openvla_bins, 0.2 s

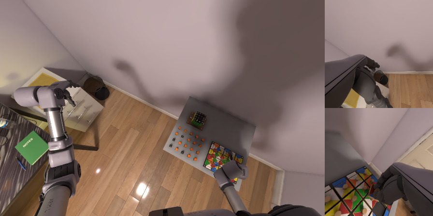R 459 378 797, 1 34 94, 98 18 -8, 4, tips 15 35 124, 21 55 125, 5 54 125, -12 41 57, -27 38 53. L -481 -71 680, 0 36 93, 14 92 -36, 96, tips 15 12 123, 26 -105 124, 5 -106 125, -16 -106 122, -40 -102 103. Base. Camera 946, 0 -36 -93

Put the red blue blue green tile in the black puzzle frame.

116 150 125 129 144 168 0 128 128 128 128 128 128 128 128 128 128 128 128 128 128 128 128 128 128 128 128 128 255 128 128 128 128 128 128 128 128 128 128 128 128 128 128 128 128 128 128
